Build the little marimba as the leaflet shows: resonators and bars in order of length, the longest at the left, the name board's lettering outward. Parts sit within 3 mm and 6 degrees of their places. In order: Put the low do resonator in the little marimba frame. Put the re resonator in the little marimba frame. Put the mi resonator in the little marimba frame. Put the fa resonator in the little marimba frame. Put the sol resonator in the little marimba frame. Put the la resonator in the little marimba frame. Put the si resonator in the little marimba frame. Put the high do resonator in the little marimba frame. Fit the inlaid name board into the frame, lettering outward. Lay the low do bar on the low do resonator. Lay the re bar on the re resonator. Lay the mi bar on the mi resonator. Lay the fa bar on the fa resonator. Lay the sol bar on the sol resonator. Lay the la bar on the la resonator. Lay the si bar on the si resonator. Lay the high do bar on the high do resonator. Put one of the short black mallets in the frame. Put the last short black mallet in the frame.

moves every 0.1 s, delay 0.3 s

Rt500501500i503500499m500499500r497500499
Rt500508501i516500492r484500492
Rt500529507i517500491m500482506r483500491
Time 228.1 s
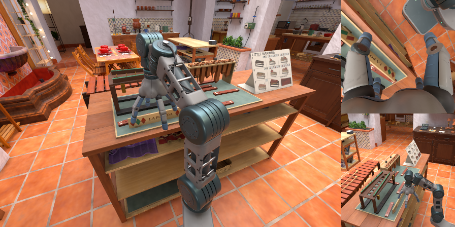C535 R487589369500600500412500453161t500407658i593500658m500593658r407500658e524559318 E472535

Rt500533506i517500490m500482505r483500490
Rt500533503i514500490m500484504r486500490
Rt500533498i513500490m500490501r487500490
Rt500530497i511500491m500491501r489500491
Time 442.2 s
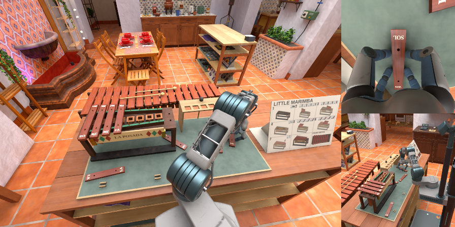C543 R599678386500600500450500586053t500463658i535500657m500535658r465500657e555583338 E492543

Rt500512495i482500493m500481493r519500493
Rt500519491i472500486m500470486r529500486
Rt500520491i470500485m500469484r530500485
hold
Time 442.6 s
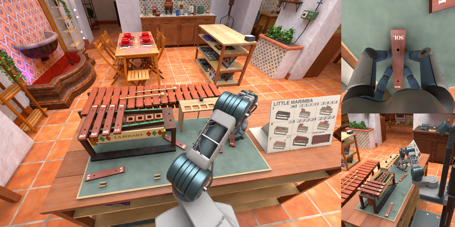C543 R599678387500600500449500586046t500467658i533500658m500533658r467500657e555583338 E492543

Rm500470485
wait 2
R500495499
R499485499
R496479493
R489481483
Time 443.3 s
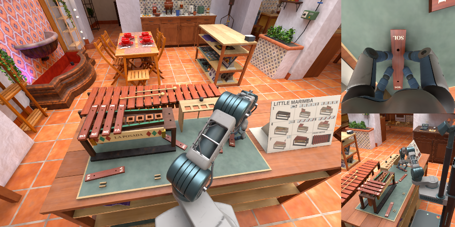C543 R599678386500600500450500586044t500469657i532500657m500531657r468500657e555583337 E492543

R483482473
R479480467
R481473470500498500500
R488464480499495500500
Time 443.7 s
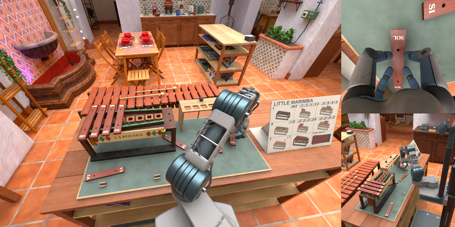C543 R596671381500600500450500586044t500469657i532500657m500531657r468500657e549576331 E492543

R493455490499492500500t500518492i470501485r528501486
R494448497499491501500i470501485r528501486
R490445500499491501500i471501485r529501486
R484445501499490500500i471501485r529501486
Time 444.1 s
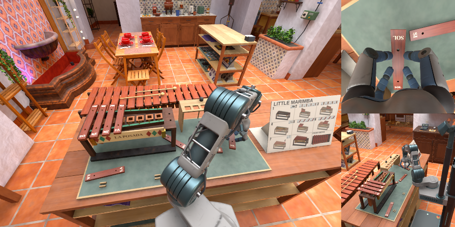C543 R589658371501600500445500584044t500469657i532500657m500531657r468500657e541567321 E492543

R476449501500490500500i471501486r529501486
R468454501500490501500i471502486r529502486
R460461501500492501500i471502486r529502486
R453470501499494500500t500518493i471502486r529502486e473495487
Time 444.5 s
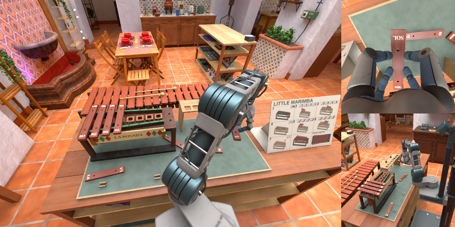C543 R584635370501600500434500575044t500469657i532500657m500531657r468500657e534562316 E492543

R447478501499496500500i471502486r529502486e471497486
R445486501500497500500i471502486r529502486e472497484
R445492500i471502486r529502486e475496484
R444496500500498501500i471502486r529502486e477497484
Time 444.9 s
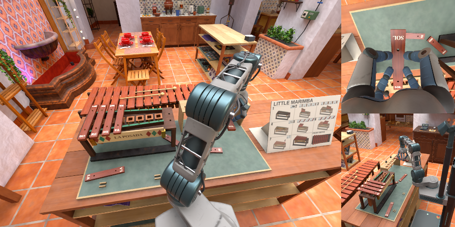C543 R566620371500600500427500568044t500469657i532500657m500531657r468500657e523559310 E492543

R443499501i471502486m501470485r529502486e480499486
R443500501i471502486m501470485r529502486
R443500501500498500500i471502486m501470485r529502486
R443500501i471502486m501470485r529502486
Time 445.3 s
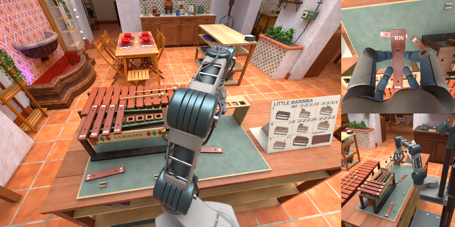C543 R542617371500600500425500566044t500469657i532500657m500531657r468500657e513558303 E492543

R443501500500498500500i471502485m501470485r529502486
R444500500i471502485r529502486
R444500501500499501500i471502485m501470484r529502486
R444500501500498501500i471502485m501470484r529502486
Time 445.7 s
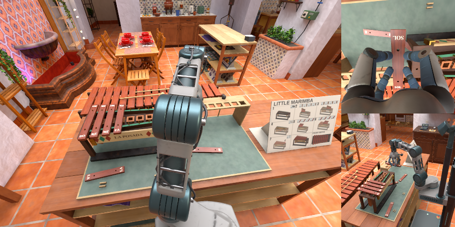C543 R517617371501600500423500564044t500469657i532500657m500531657r468500657e505558299 E492543

R444499501i471503485m501470485r529503486
R443499501500498500500i471503485m501470485r528503486
R443500501t500517493i471503485m501470485r528503486
R444501501500498500500i471503485m501470485r528503486
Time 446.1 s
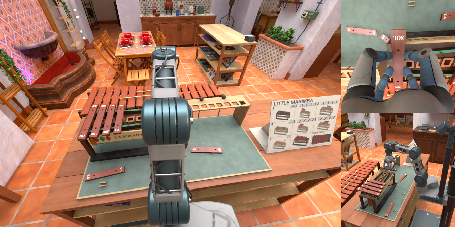C543 R493618371500600500422500563044t500469657i531500657m500531657r468500657e499559299 E492543

R446500501i471503485m501470485r529503486
R448499501i471503485m501470485r529503486e476513513
R457501501501499500500i471503485m501470485r529503486e478513510
R471506500i471503485m501470485r529503486
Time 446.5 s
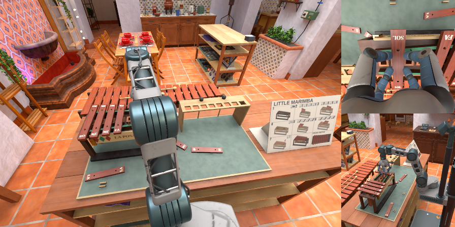C543 R469618371500600499421501561044t500469657i531500657m500531657r468500657e492562304 E492543

R486507501i471503485m501470485r529503486
R496504501i471503485m501470485r529503486
Ri471503485m501470485r529503486
Ri471503485m501470485r529503486
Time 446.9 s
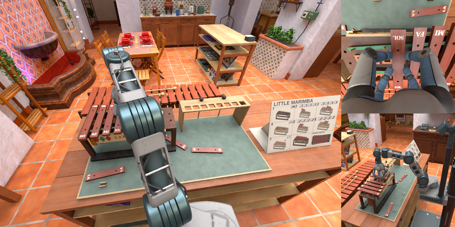C543 R453620371501600500420501560044t500469657i531500657m500531657r468500657e485566308 E492543

Ri471503485m501470485r529503486
Ri471503485m501470485r529503486
Ri471503485m501470485r529503486
R500501500i471503485m501470485r529503486
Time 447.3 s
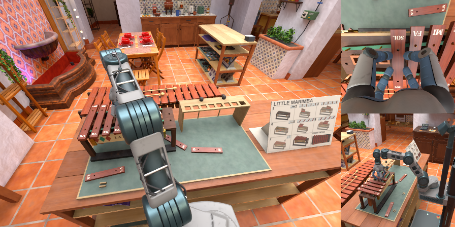C543 R452620371500600500420500560044t500469657i531500657m500531657r468500657e485566307 E492543

R501504500500499500500i471503485m501470485r529503486
R501507500i471503485m501470485r529503486
R500509500i471503485m501470485r529503486
R500510500i471503485m501470485r529503486e501498499
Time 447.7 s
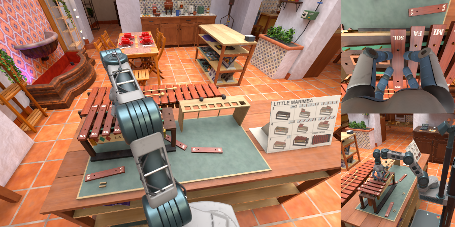C543 R453621371500600500420500560044t500469657i531500657m500531657r468500657e485566307 E492543

R500507500i471503485m501470485r529503486e501497499
Rt500517494i470503485m501470485r529503486
Ri470503485m501470485r529503486
Ri470503485m501470485r529503486
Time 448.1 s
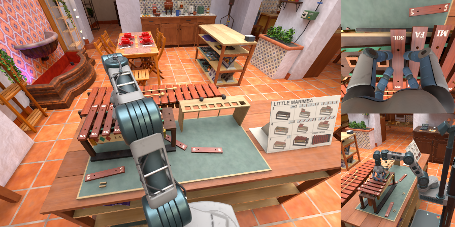C543 R453625371500600500419500559044t500469657i531500657m500531657r468500657e485566307 E492543

Ri470503484m501470484r529503485
R501500500t500509497i484502494m501484494r515502494
Rt500500499i500500501m500500501r500500501
Rt500498500i502500500m500502500r498500500
R500499500t500496500i504500500m500504500r496500500
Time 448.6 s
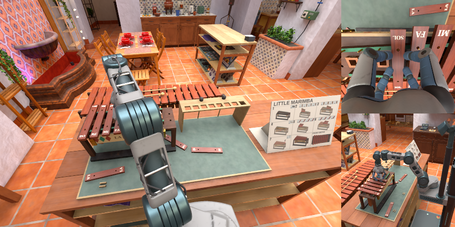C543 R453625371500600500419500559044t500468657i531500657m500531657r468500657e485566306 E492543

Rt500495500i505500499m500505499r495500499
Rt500495500i505500499m500506499r495500499
Ri506500500m500506500r497500500
Rt500499500m500505500
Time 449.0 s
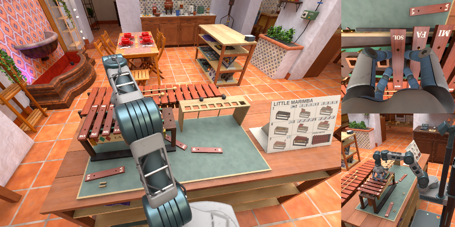C543 R453625371500600500419500559051t500464657i535500657m500535658r464500657e485566306 E492543

Ri504500501m500505501
R499500500i504500501
R499498500
R499497500i504500501m500505501
R499497500m500504501
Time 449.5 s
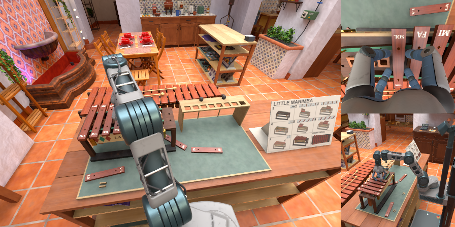C543 R453625371500600500420500559059t500461657i538500657m500538657r461500657e485566306 E492543

Ri503500501
Ri502500501
Rm500502501
Ri501500501
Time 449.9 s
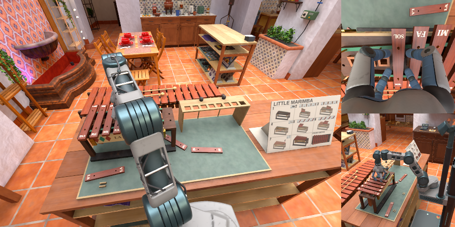C543 R453623371500600500419500559061t500461657i540500657m500540657r461500657e485566307 E492543

R499499499t500496500i506500500m500506500r496500500
R497491495m500507500
R493483488i507500500
R488485477500499500500i501500500m500501500
R482492467500498500500i498500500m500498500e501491478
R476498457500497500500m500497500e502488475
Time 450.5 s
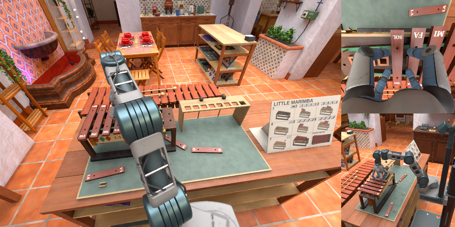C543 R451620368500600500419500559070t500457657i546500658m500546658r457500657e485565305 E492543

R474500453500497500500e501490472
R473500451499497500500
R471500451
R472503452500497500500
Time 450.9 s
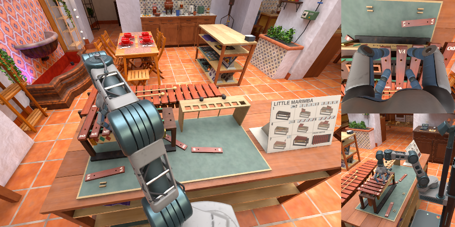C543 R442618352500600500417500556069t500457657i544500658m500544658r457500657e485560294 E492543

R474508453500497500500
R475518454500497500500
R476528459499497500500
R481538468
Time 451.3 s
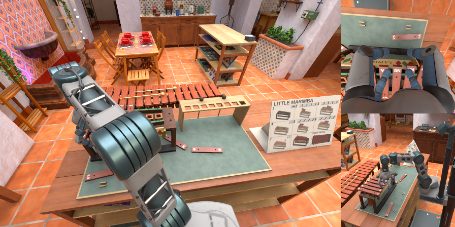C543 R430619331500600500415500553068t500457657i544500658m500544658r457500657e484559283 E492543

R487546476
R492551485
R496554493
R499554503e485507505
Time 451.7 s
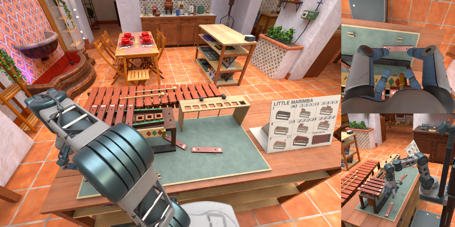C543 R423632318500600500414501551068t500457657i544500658m500544658r457500657e482559277 E492543

R499551510
R498543518
R497536525
R498528521
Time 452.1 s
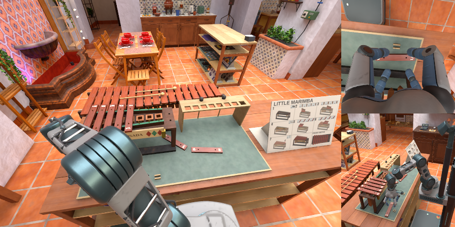C543 R421658316500600499414501551068t500457657i544500658m500544658r457500657e474563279 E492543

R499521511
R500512504
hold
hold
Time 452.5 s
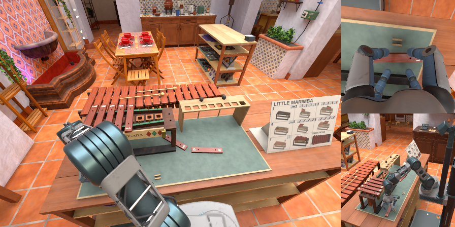C543 R420671324500600499414501551068t500457657i544500658m500544658r457500657e468568287 E492543

hold
hold
R500507500
R500514500
R500516500
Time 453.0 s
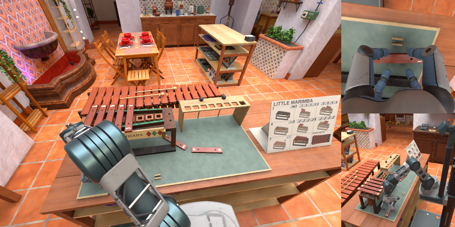C543 R420672324500600500414500551068t500457657i544500658m500544658r457500657e468568288 E492543

R500514501
R500508500
hold
hold
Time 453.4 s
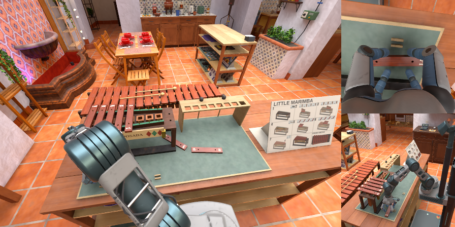C543 R420677324500600499414500551068t500457657i544500658m500544658r457500657e466570289 E492543

Rt500505500i495500500m500495500r504500500
hold
Rt500505500i494500500m500495500r504500500
Rt500505500i494500500m500494500r504500500
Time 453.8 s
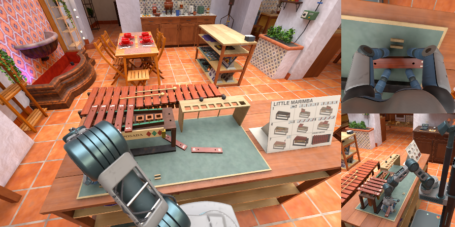C543 R420679324500600500414500551066t500458657i543500658m500543658r457500657e466570289 E492543

Rt500505500i495500500r504500500
Rt500505500i494500500m500494500r504500500
Rt500505500i494500500m500494499r504500500
Rt500500501i494500500m500493499r504500500
